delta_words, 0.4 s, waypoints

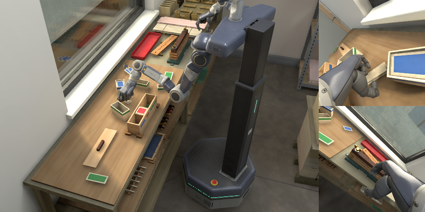R 297 1086 2138, 0 100 0, -97 0 26, 43, tips 15 17 125, 23 76 125, 7 76 125, -10 41 66, -22 39 60. L -227 1294 1602, 0 100 -1, 70 1 72, 28, tips 16 -17 107, 16 -76 108, 6 -43 74, -10 -40 66, -22 -39 60. Base. Camera 2117, -1 64 77, 100 2 0

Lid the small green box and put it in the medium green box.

R right 0 close 1t500501500i500500500m500500500r500500500l500500499 L down 16 near 1 tipaway 0 open 1t500500500i500500500m500500500r500500500l500500500
